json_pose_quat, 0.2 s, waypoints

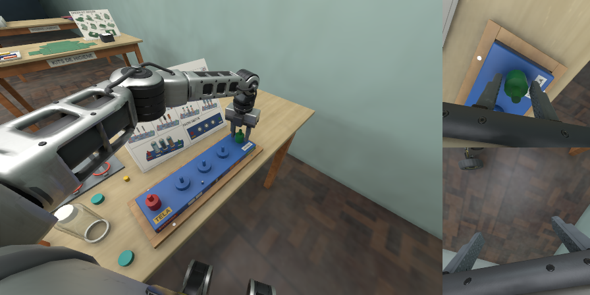R 330 -431 229, 1 0 -100, 100 9 1, 110. L 572 66 66, 0 0 -100, -22 -98 0, 46. Base. Head 15 46. Camera 118 21 464, 67 18 -72, 26 -97 0
{"right": {"position": [0.330, -0.431, 0.229], "rotation": [0.001, 0.676, 0.737, 0.004], "gripper": 0.110}, "left": {"position": [0.572, 0.066, 0.066], "rotation": [0.001, 0.994, -0.110, 0.001], "gripper": 0.046}, "base": [0.000, 0.000, 0.000], "head": [0.259, 0.800]}

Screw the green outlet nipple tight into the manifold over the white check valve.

{"right": {"position": [0.330, -0.431, 0.228], "rotation": [0.002, 0.674, 0.739, 0.001]}, "left": {"rotation": [0.001, 0.993, 0.121, 0.001]}, "head": [0.258, 0.799]}
